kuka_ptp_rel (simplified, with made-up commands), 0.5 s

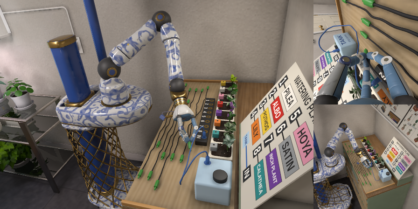R joints -42 55 -45 131 74 -19 -136, 468 -187 61, 31 -75 -58, 37 66 -66, 2, tips 0 -6 146, 8 6 147, -8 8 148. Torso joints 582. Base. Camera 622 -910 661, -31 81 -50, 95 29 -11

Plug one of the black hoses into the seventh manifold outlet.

PTP_REL {A1 -8.84, A2 9.54, A3 -10.42, A4 0.35, A5 -23.95, A6 10.94, A7 29.71}
GRIP(0.0)
SET_thumb({thumb_x 0.0, thumb_y -15.3, thumb_z 5.6})
SET_index({index_x 1.2, index_y 2.0, index_z 0.8})
SET_middle({middle_x -2.9, middle_y 4.4, middle_z 2.6})
SET_torso({t1 1.3})
